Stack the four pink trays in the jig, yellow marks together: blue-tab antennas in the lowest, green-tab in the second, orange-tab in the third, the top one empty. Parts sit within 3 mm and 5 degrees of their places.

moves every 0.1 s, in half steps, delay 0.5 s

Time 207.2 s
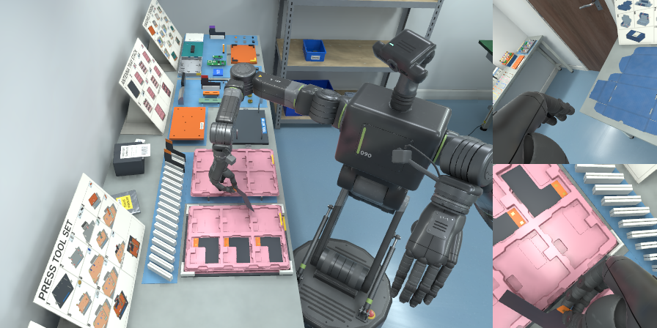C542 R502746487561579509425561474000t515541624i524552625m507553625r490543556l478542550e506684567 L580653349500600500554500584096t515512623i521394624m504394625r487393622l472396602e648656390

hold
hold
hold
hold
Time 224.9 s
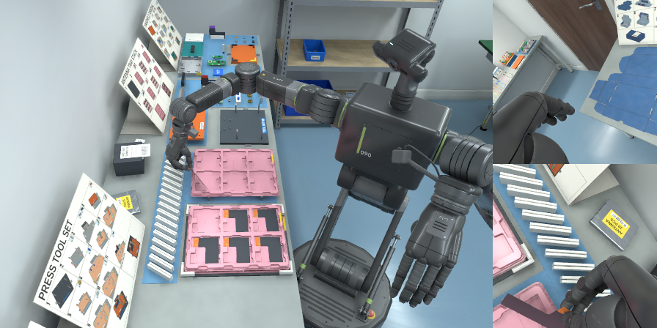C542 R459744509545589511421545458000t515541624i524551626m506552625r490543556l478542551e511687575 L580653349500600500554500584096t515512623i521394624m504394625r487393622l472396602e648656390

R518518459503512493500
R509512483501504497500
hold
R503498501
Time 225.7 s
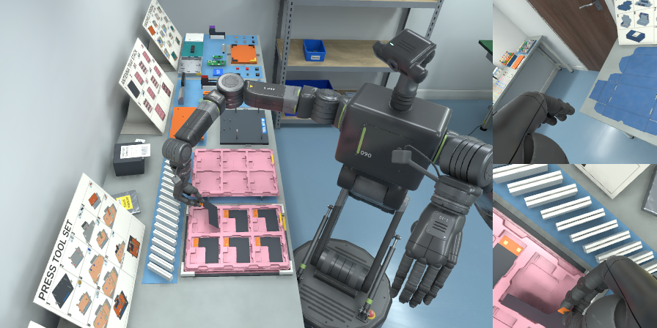C542 R470750475569572502428569496000t515541624i524551626m506552625r490543556l478542551e496681542 L579653349500600500554500584096t515512623i521394624m504394625r487393622l472396602e648656390

R501510502505506497500
R501512502
R503512501e498496492
R503508501
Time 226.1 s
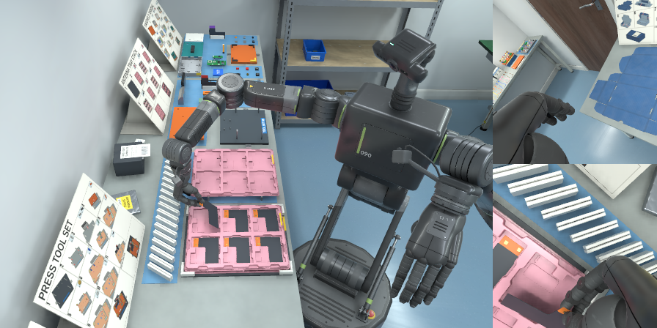C542 R470751475569572501428569496000t515541624i524551626m506552625r490543556l478542551e496681542 L580653349500600500554500584096t515512623i521394624m504394625r487393622l472396602e648656390

hold
R503498501
hold
hold
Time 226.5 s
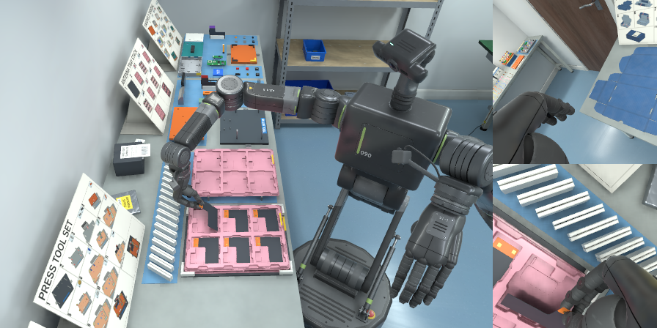C542 R470754475571571501429571501000t515541624i524551626m506552625r490543556l478542551e495681540 L579653349500600500554500584096t515512623i521394624m504394625r487393622l472396602e648656390

hold
hold
Rm500496498
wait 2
R501498502501500497500t500506498i499497499m499498499
R499500503501500495500t500499500i500499500m499500500
R498502501500500493500i500501500m500501500
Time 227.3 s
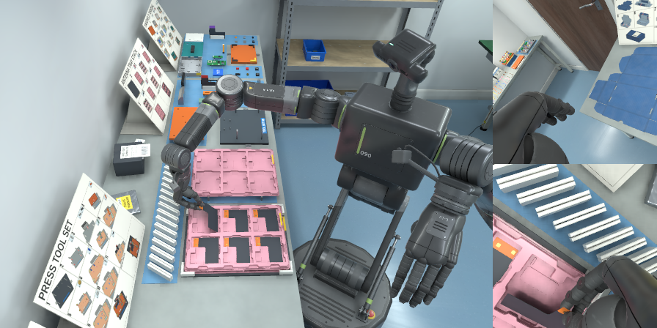C542 R470755475571571501429571501000t515541624i524551626m506552625r490543556l478542551e495681539 L579653349500600500554500584096t515512623i521394624m504394625r487393622l472396602e648656390

R499504498500498496500t500498500i500502500m500502500
R497510499499486505500t500498500i500504500m500502500
R497516499499474517500t500498500m500503500
R497518499497468525500t500495500i500507500m500505500r500499504l500499503
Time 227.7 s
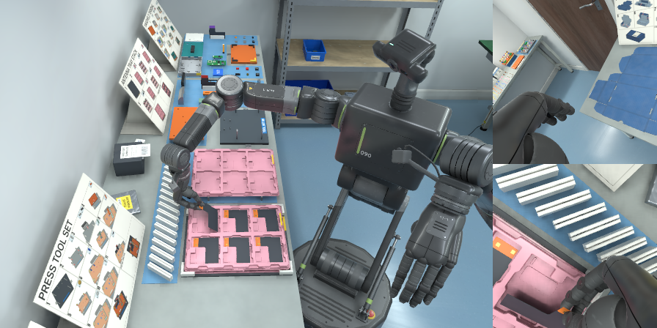C542 R470755475572570501430572501000t515540624i524552626m506553625r490543556l478542551e495681539 L580653349500600500554500584096t515512623i521394624m504394625r487393622l472396602e648656390

R493514500493468527500t500496500
R471500501491476528500r500498507l501498506
R452484501492484530500
R462474499495490526500m500501500r500500504l500500503
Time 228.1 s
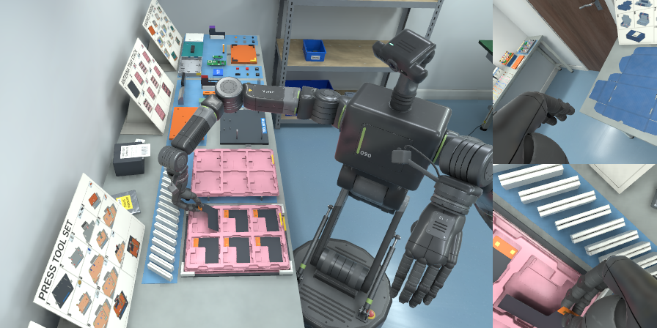C542 R469757475571570506430571496002t515538624i524554626m506555625r490543556l478542551e495682537 L579653349500600500554500584096t515512623i521394624m504394625r487393622l472396602e648656390

R487468498499490522500r500500502l500500502
R504454502500486528500r500500502l500500502
R509438507501484537500
R512432516501482541500
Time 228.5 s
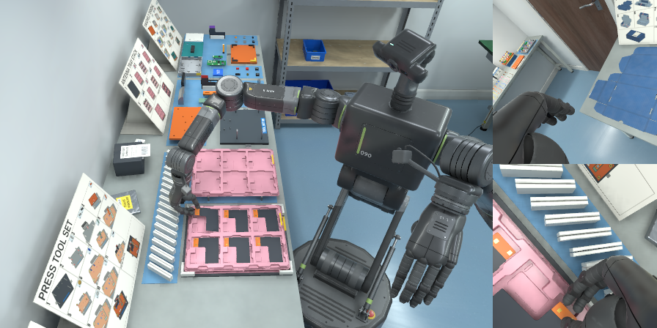C542 R463760476553584515419555478011t515534624i524560626m506560625r490541561l479540556e495682540 L580653349500600500554500584096t515512623i521394624m504394625r487393622l472396602e648656390

R515436521503480540500r500499501
R515454521502484531500
R511472514502490520500
R507484508501496509500
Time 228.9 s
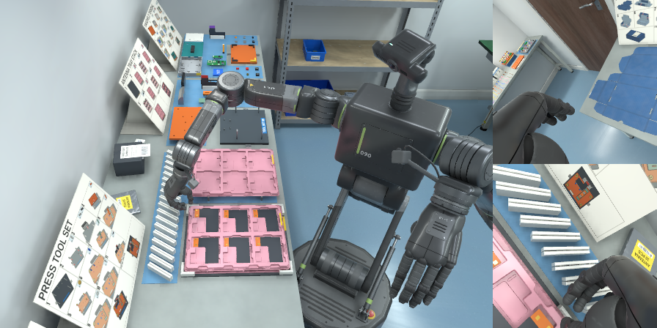C542 R459752476533593519412537469012t515533624i524561626m506560625r490541565l478540559e496680544 L579653349500600500554500584096t515512623i521394624m504394625r487393622l472396602e648656390

hold
hold
hold
Rt500499500i500502500m500499500
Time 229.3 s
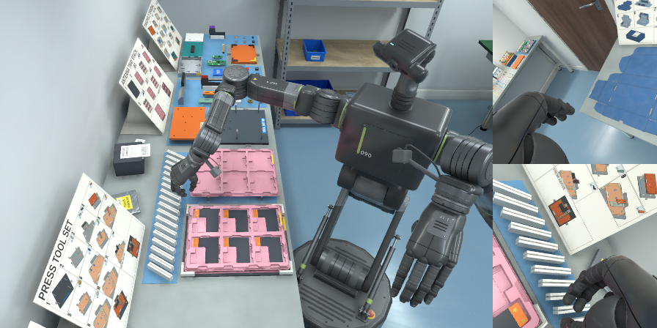C542 R461741480505597522410514459012t515533624i524561626m506560625r490540566l479540559e500681555 L580653349500600500554500584096t515512623i521394624m504394625r487393622l472396602e648656390

Rt500489502i499513502m499494496
Rt500473502i499529502m499482476
Rt500464501i496537500m500484460
Rt500465497i493532496m501492459
Rt500477496m501499475
Ri495507497m500500490
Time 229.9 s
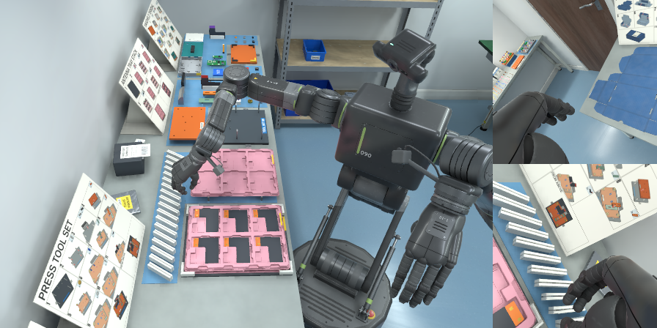C542 R461740481503597522410512458012t515533624i524561626m506560625r490540566l479540559e501681557 L579653349500600500554500584096t515512623i521394624m504394625r487393622l472396602e648656390

Rm500500495
hold
hold
hold
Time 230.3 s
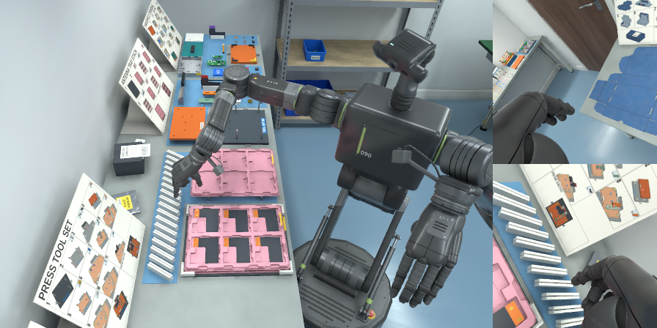C542 R461740481503597522410512458057t515499626i520598626m506542587r490540566l479540559e500681557 L580653349500600500554500584096t515512623i521394624m504394625r487393622l472396602e648656390

R510500497500496500500t501505501i500496500
R516504492498490501500t501510501i500490500
R525508487497482499500t501515501i500490500
R535512484495476499500t500513498
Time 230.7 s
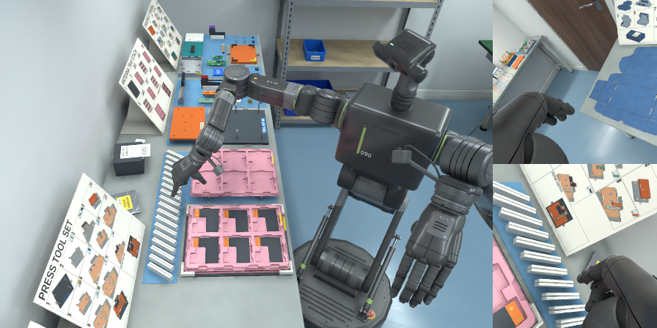C542 R461740480503597522410512458070t515488623i515601625m506543575r490540566l479540559e500681557 L580653349500600500554500584096t515512623i521394624m504394625r487393622l472396602e648656390

R539514479493470497500t500512492i500493491
R540514478493468497500t500513484i500489483
R542516477492470498500t500510485i500490483
R542516477492470498500t500510489i501491489
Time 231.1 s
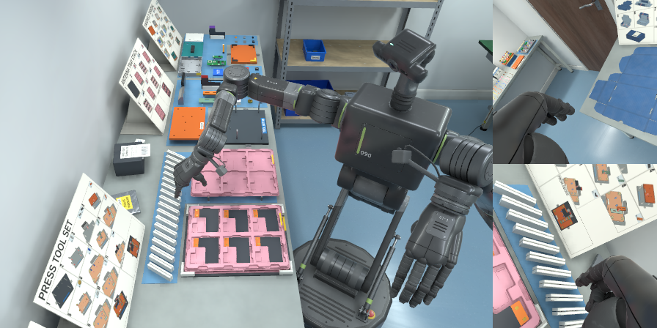C542 R463741479502598522413512453059t515495624i515593627m506544574r490540566l479540559e501681557 L579653349500600500554500584096t515512623i521394624m504394625r487393622l472396602e648656390

R543516479493468497500t501511496i502490497
R543516479493468497500t501510499i501490500
R542516477492468498500t501508500i500495500
R540516478492470498500t500500499i500499499m500500499r500500499
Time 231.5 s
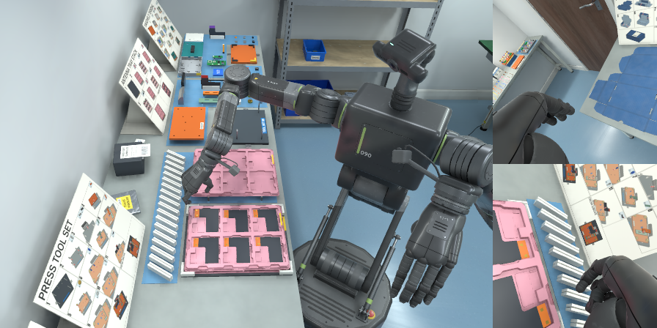C542 R471744474499598518425511434034t516513614i515580614m506543574r490540566l479540559e501682559 L580653349500600500554500584096t515512623i521394624m504394625r487393622l472396602e648656390

R540514478492470498500t500495500i501498500m501500500r500501500
R542516477493468497500t500499500i500495500m501500500
R542516477493468497500t500502500m500500501r500500501
R540516478493470497500t500505500i500497500m499500500
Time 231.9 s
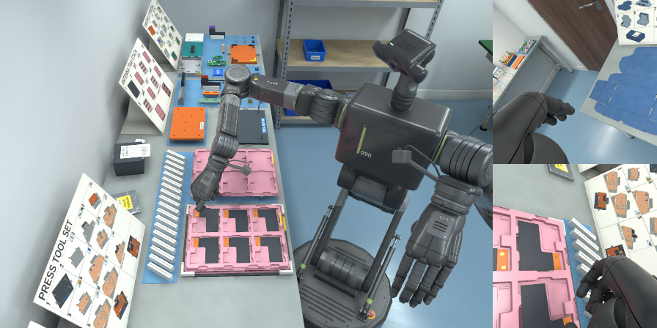C542 R480749469498599512443509418017t517524607i517569608m506543574r490540566l479540559e502683561 L580653349500600500554500584096t515512623i521394624m504394625r487393622l472396602e648656390

R540516478492470498500t501505500
R542516477492468498500t500500499i500499500e491496482
R542516477493468497500t501502499i501496499m500500499r500500498l500500499e490494480
R538518477493470497500t500502500i500500499m501500500r500500499l500499500e489498474
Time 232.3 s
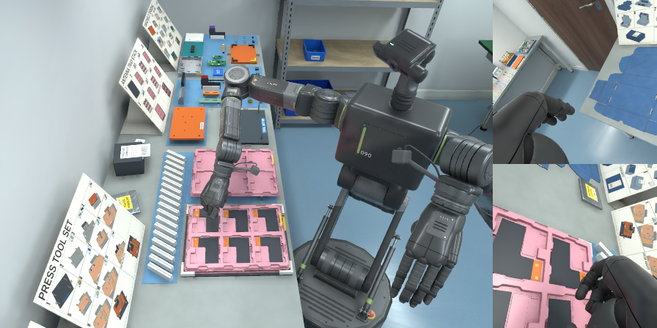C542 R488753464497600506464505407016t517523607i517566608m507543574r490541566l479540559e502683560 L580653349500600500554500584096t515512623i521394624m504394625r487393622l472396602e648656390

R532530483493476497500t500502500i500498499e490500476
R525538487495482499500t500501500i499502500m500500501r500500501
R515542493497490499500i500501501
R508540498
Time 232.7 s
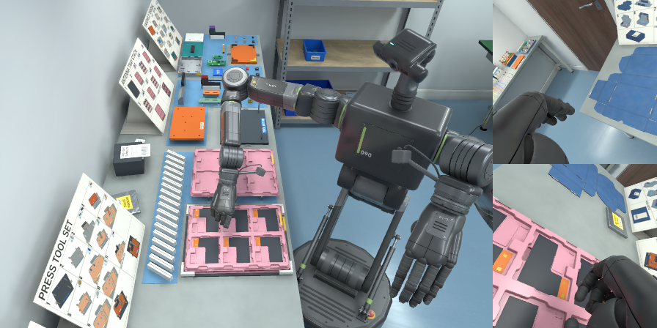C542 R497757458498600501487500401011t517527606i518564608m506543574r490540566l479540559e500683557 L579653349500600500554500584096t515512623i521394624m504394625r487393622l472396602e648656390

R504526500
R503514501e500512496
hold
hold
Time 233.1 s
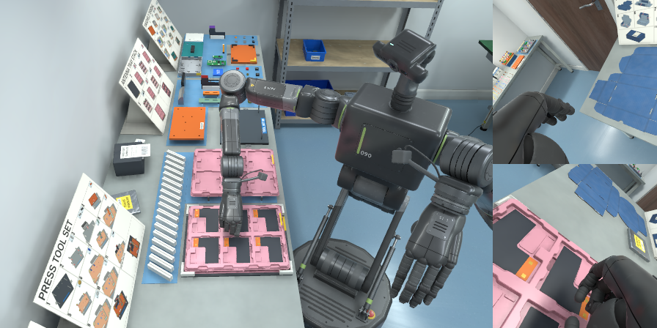C542 R503764455500600497504497400009t517529606i518563607m507543574r490540566l478539559e498683551 L579653349500600500554500584096t515512623i521394624m504394625r487393622l472396602e648656390

hold
hold
Rt500505500i500495500
hold
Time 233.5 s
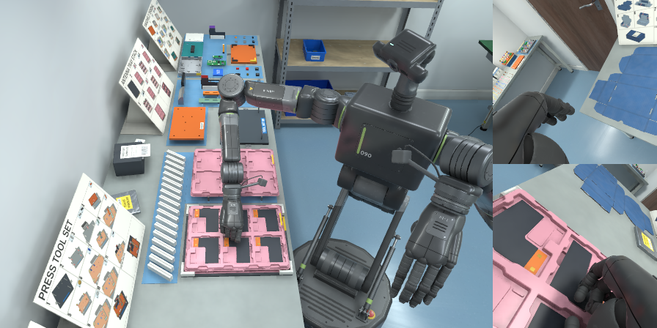C542 R503770454500600497504497400009t517530606i518564608m506543574r490540566l478539559e497685548 L579653349500600500554500584096t515512623i521394624m504394625r487393622l472396602e648656390

Ri500495500
Rt500500501i500499500
Rt500500499i500498499m500500499r500500499
Rt501502498i501496498m500500497r500500497l501501498
hold
Rt500503499i501495498m500500497r500500497l501501497
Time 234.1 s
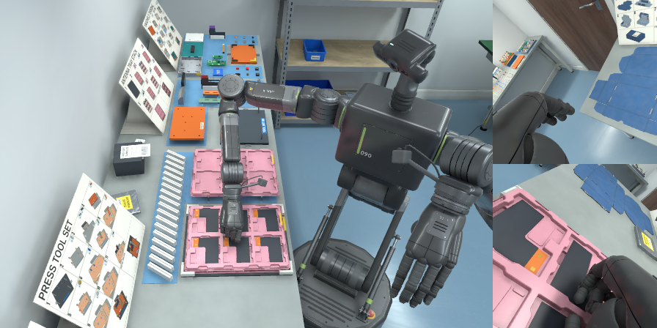C542 R503770454500600497504497400004t517533606i518561608m506543574r490540566l478539559e497685549 L580653349500600500554500584096t515512623i521394624m504394625r487393622l472396602e648656390

Rm500500497r500500497
Rm500500497r500500497l500500498
Rm500500497r500500497l500500498
Rt500502499i500498499m500500499r500500499l500500499
Rt500500499i500500499m500500502r500500502l500500501
Rt500499500i500501500r500500502
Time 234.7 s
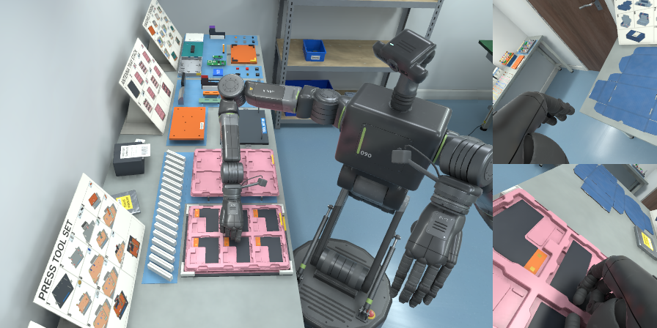C542 R503770454500600497504497400004t518533606i518560608m506543571r490540563l479540557e497685549 L579653349500600500554500584096t515512623i521394624m504394625r487393622l472396602e648656390

Rt500498500i500502500
Rt500497500i500502500
Rt500497500i500503500
Rt500499500
hold
